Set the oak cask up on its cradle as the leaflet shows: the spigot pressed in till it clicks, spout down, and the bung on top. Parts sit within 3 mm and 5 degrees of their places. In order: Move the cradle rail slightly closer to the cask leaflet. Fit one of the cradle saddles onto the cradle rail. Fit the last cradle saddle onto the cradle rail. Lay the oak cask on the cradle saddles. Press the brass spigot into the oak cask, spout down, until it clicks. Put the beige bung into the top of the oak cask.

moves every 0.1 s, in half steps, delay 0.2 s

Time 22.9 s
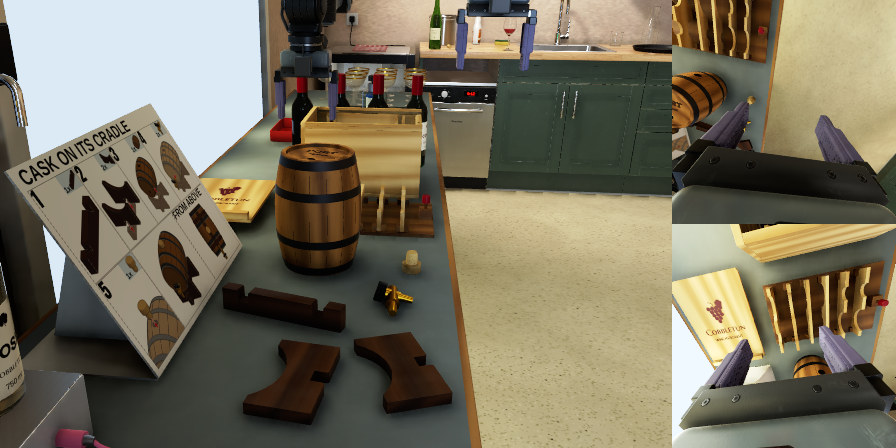C521 R489565566500600500599500489094e500506655 L569534520500600500599500489094e607496600

hold
R504498498500502500500 L503500497500502500500
R512494497498504501500 L506502493498506501500
R525486491498508501500 L513504485495512502500
R537480490496512500500 L521506478493518503500
R550472485494514501500 L526508469492524506500
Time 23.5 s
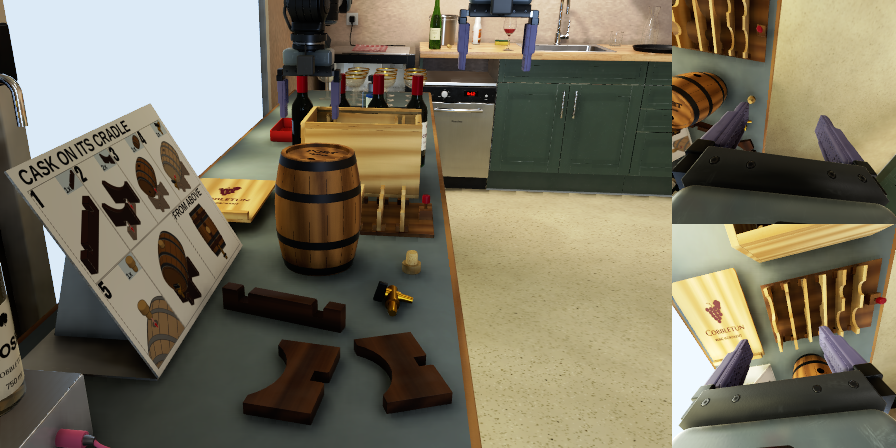C521 R491564565500600499599500487094e500506655 L570534519499600499599500486094e607496600

R558468483494518501500 L529510466490528507500
R561466480494520501500 L532510464488532507500
R563466479494520501500 L534508463488532507500
R564466481494520501500 L532508464487530506500
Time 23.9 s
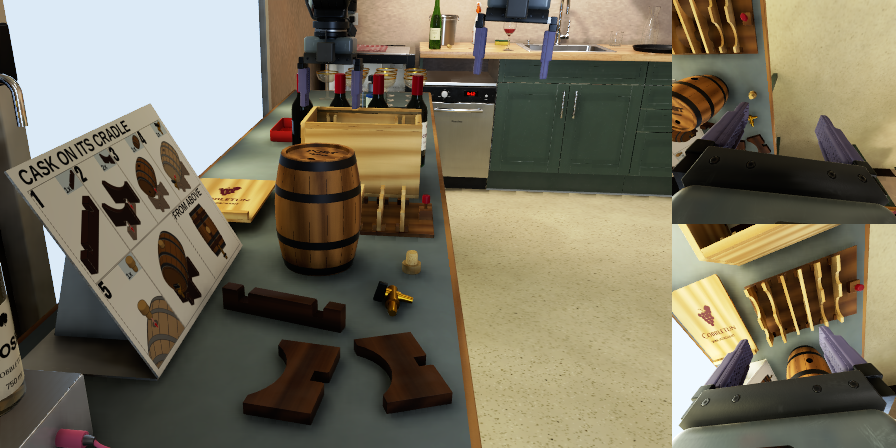C521 R502557562499600495597500475094e497506655 L576536512494600492594503467094e608496601

R562466482494518501500 L530508463487530506500
R557468481496518500500 L529510466488530507500
R551472482496516500500 L526508469490526507500
R538478488496512500500 L520504476493518503500
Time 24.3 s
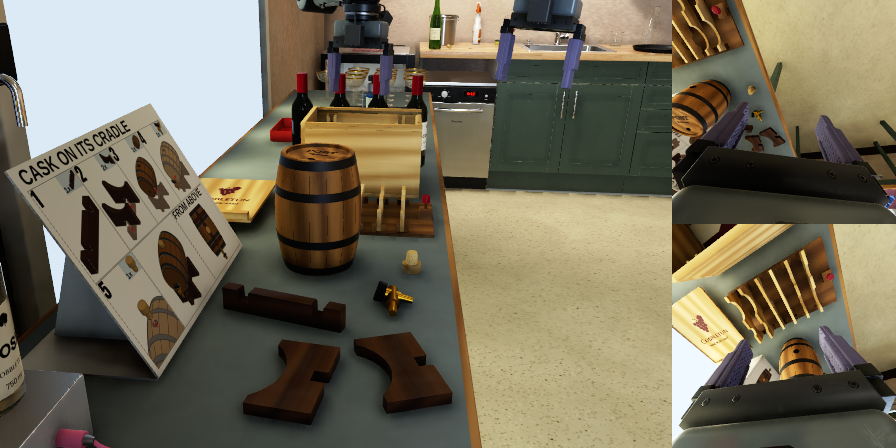C521 R516550557497599490592499460094e492505649 L583538503486598486583504445094e608495600

R525486493497508499500 L513502485495512502500
R514492496 L508502492496506502500
hold
hold
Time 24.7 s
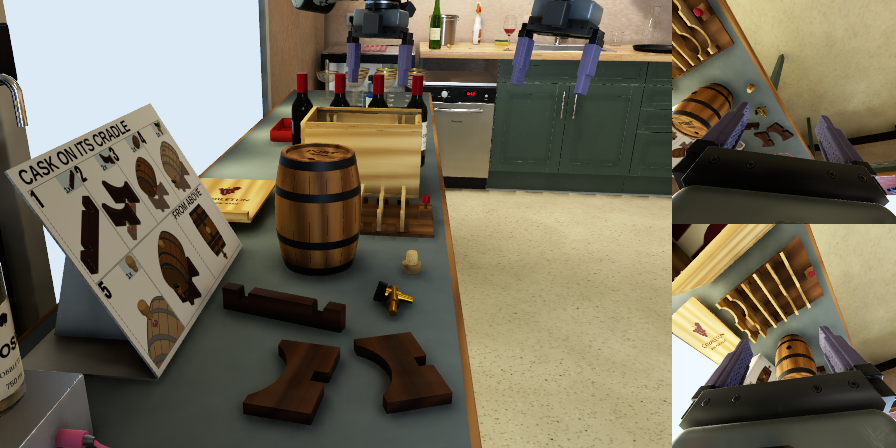C521 R524546555496599488588498453094e490505642 L587539499481597483575503434094e607494598

hold
hold
B504498496
B513494486
B525488472
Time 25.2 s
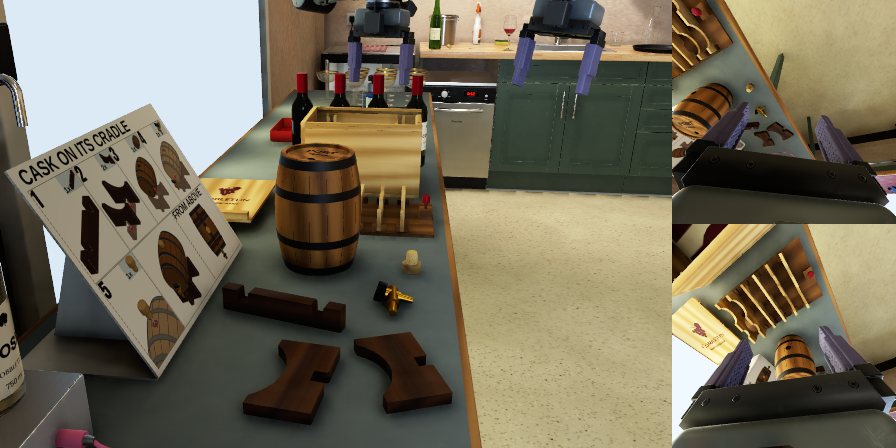C521 R524545555496599488588498453094e490505642 L587539499481597482575503434094e608494598

B536482459
B544478449
B550474443
B553472440
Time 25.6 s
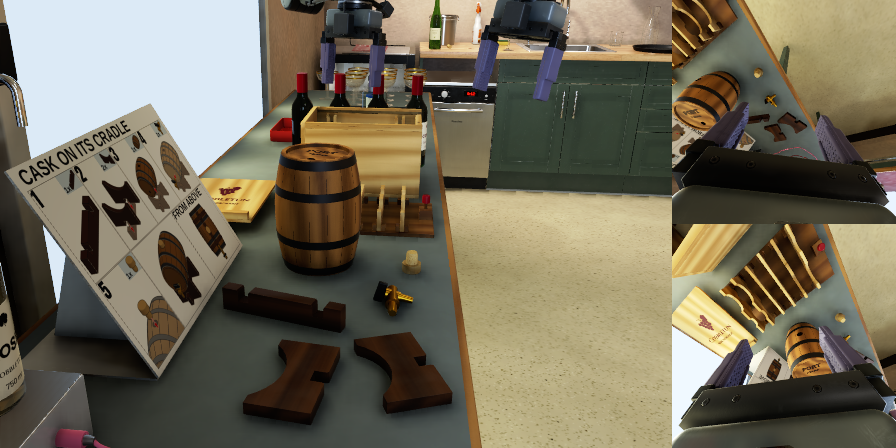C521 R507545548495599489583498444094e483505638 L564539486479597484568503427094e597494585

B553472439
B550474442
B544477449
B535482459
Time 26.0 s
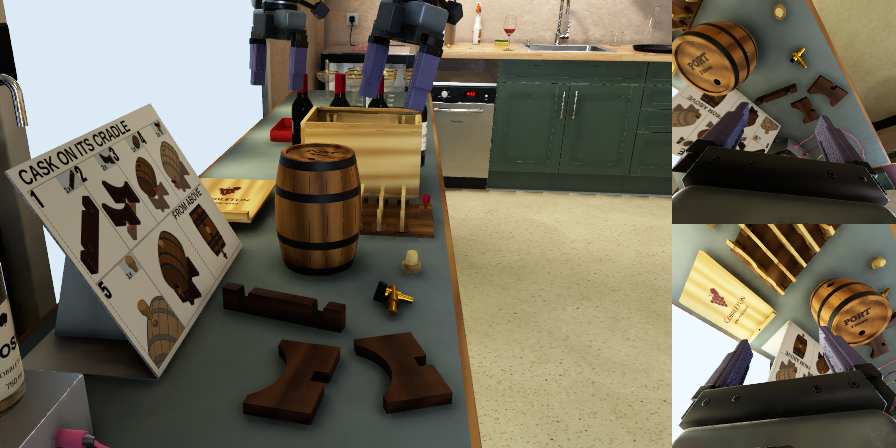C521 R472545538493599490571498430094e467505632 L517539467477597488553503415094e568494559

B525488471
B513494485
hold
hold
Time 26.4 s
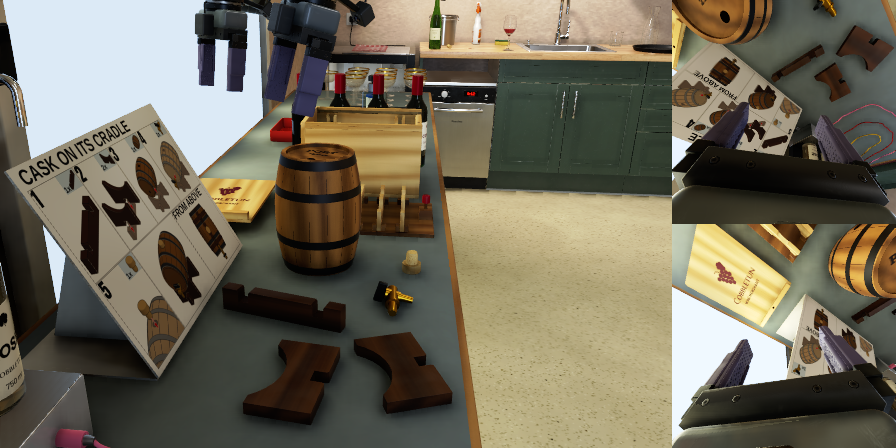C521 R450545536492599491563498422094e454505630 L486539460476597491543503410094e545494543

hold
hold
hold
hold
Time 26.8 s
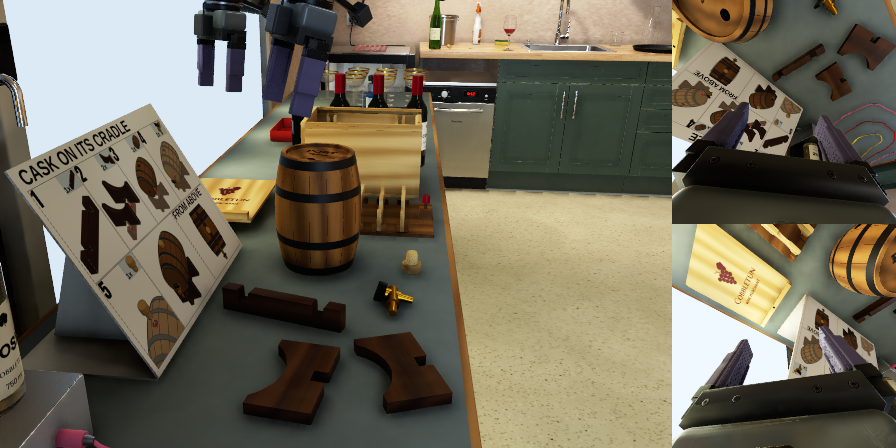C521 R450545537492599491563498422094e454505630 L487539460476597491543503410094e544494543

hold
R500506500 L500506500
R500514500e500514500 L500514500e500514500
R500526500e500528500 L500526500e500528500
R500534500e498538501 L500534500e500538500
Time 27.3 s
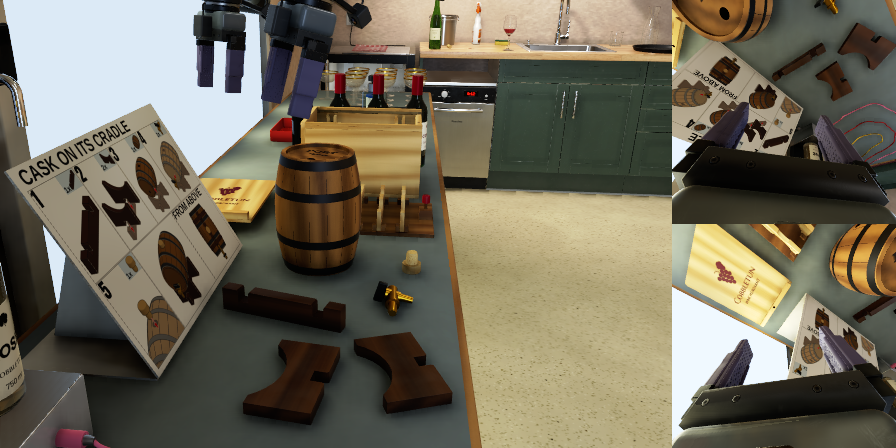C521 R450546536492599491563498422094e454505630 L487540460476597491543503410094e544494543

R500542500e500540500 L500542500e500540500
R500550500e503542501 L500550500e502542499
R501548502e503542501 L500548500e502542499
R501544502e503542501 L500544500e500542500
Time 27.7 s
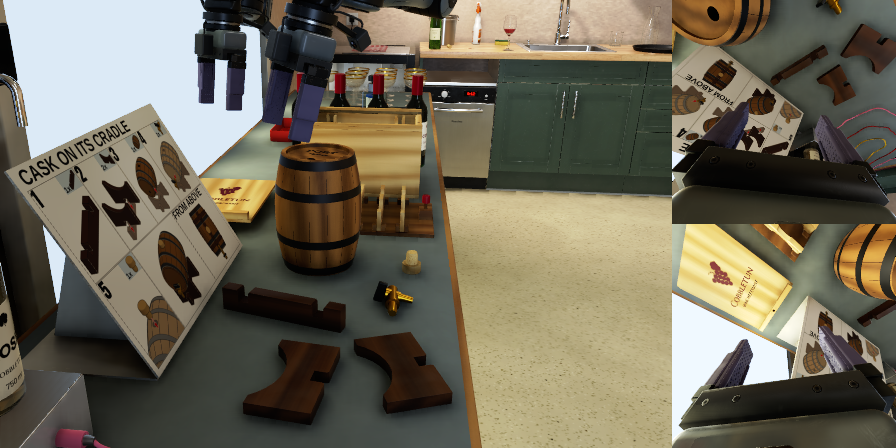C521 R450555536492599491563498422094e454512630 L487549460476597491543503410094e544502543

R500542500e500540500 L500542500e500542500
R500542500e500540500 L501542502e500540500
R500538500e500540500 L502538499e500540500
R500538500e500540500 L500538500e500540500
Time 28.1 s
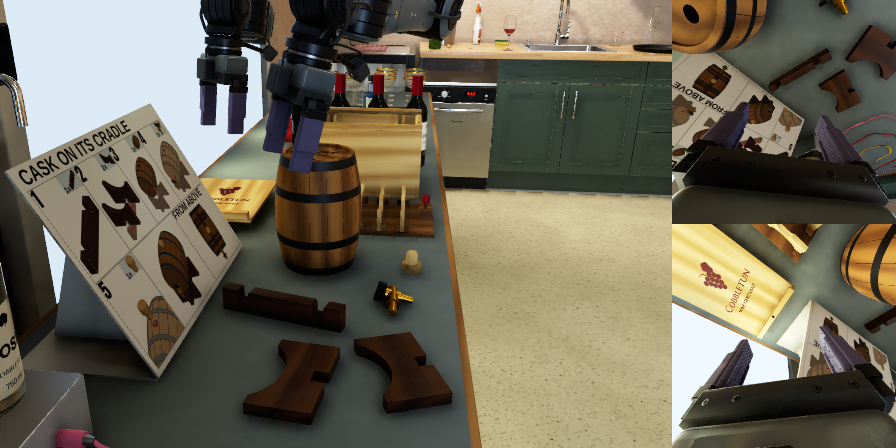C521 R450565537492599491563498422094e454522630 L487559460476597491543503410094e544511543

R500538500e499540498 L500536500e498540501
R500540500e500540500 L500540500e500540500
R500540500e500540500 L500542500e500540500
R500538500e500540500 L500538500e500540500
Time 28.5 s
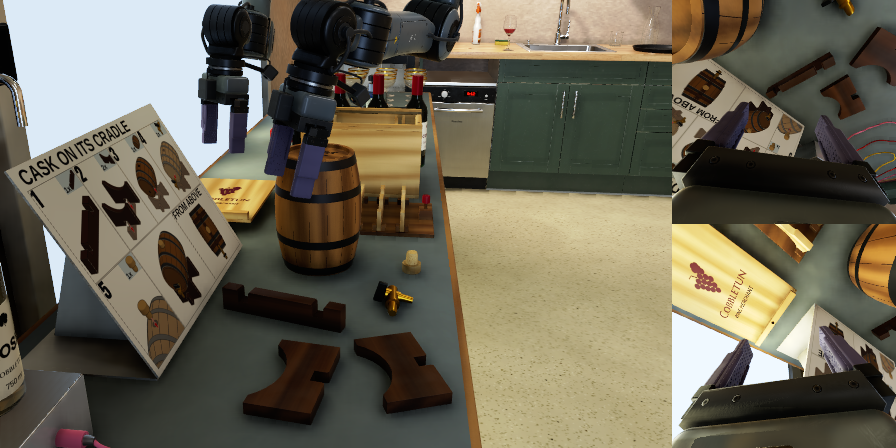C521 R450574537492599491563498422094e454531630 L487568460476597491543503410094e544520543

R500538500e500540500 L500538500e500540500
R500540500e500540500 L500538500e500540500
R500542500e500540500 L500542500e500540500
R500542500e500540500 L500542500e500540500
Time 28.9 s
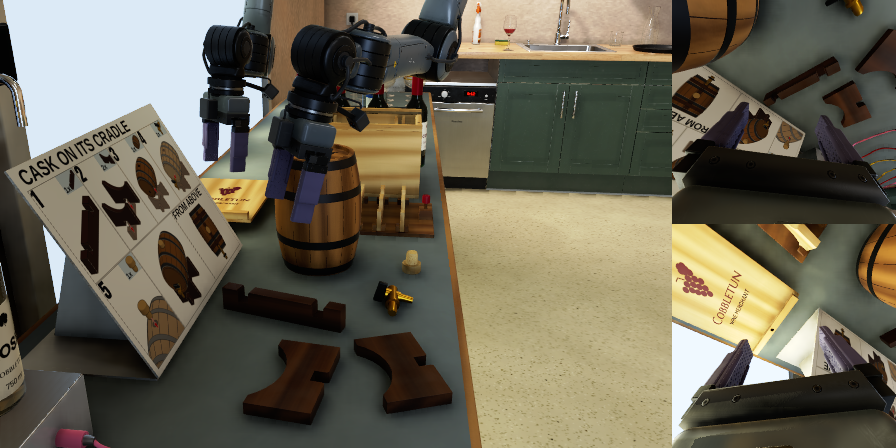C521 R450583536492599491563498422094e454540630 L487577460476597491543503410094e544529543

R500538500e500540500 L500540500e500540500
R500538500e500540500 L500538500e500540500
R500538500e500540500 L500538500e500540500
R500536500e497540499 L500534500e498540501
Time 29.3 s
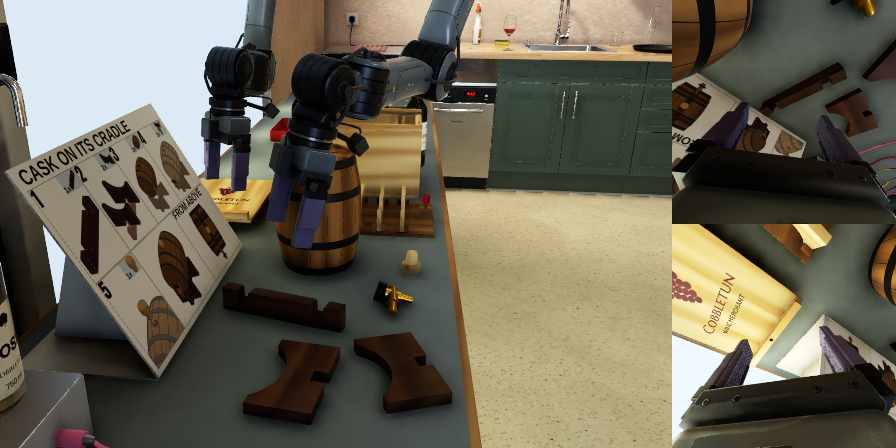C521 R450592536492599491563498422094e454549630 L487586460476597491543503410094e545538543

R500528500e495540498 L500526500e496540502
R500516500e495526498 L500518500e498526501
hold
hold
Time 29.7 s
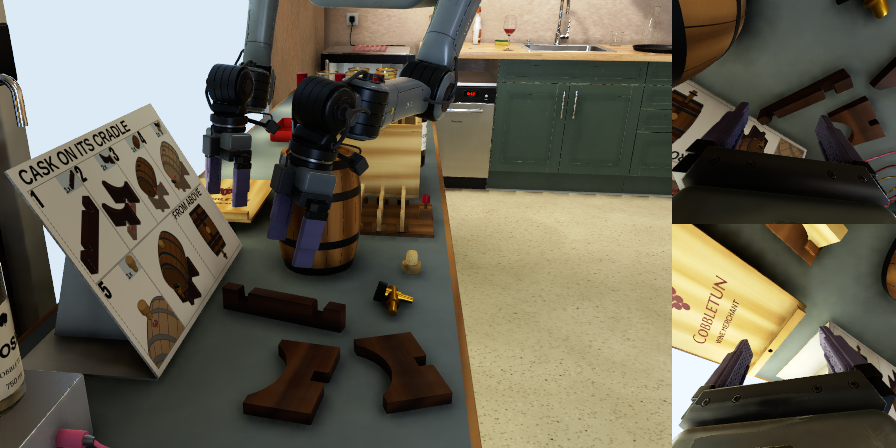C521 R450599537492599491563498422094e454558630 L487593460476597491543503410094e544547543

hold
hold
R500502500
L500502500500500500460
R501498497500502500500 L501502497500504500460
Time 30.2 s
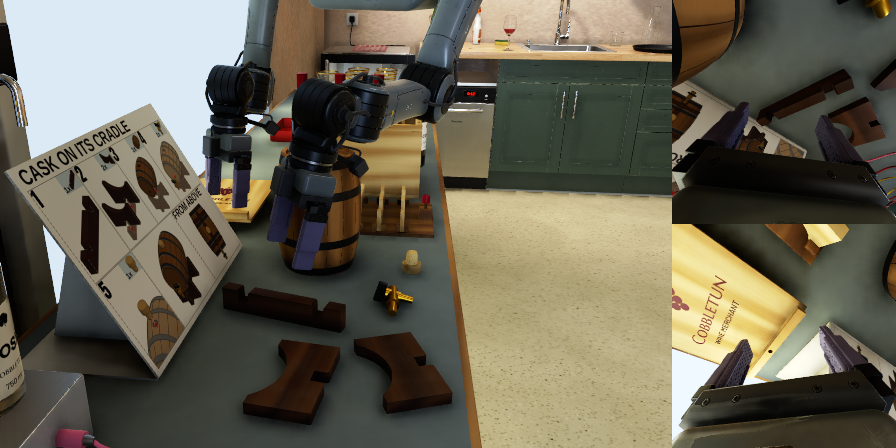C521 R450599537492599491563498422094e453559630 L487593460476597491543503410094e544548543

R502496495497504499500 L503502497499510498460
R505492491496506500500 L505502491499516498460
R510486487496508500500 L509504490499522498466
R510482483495510498500 L510506487499530498500
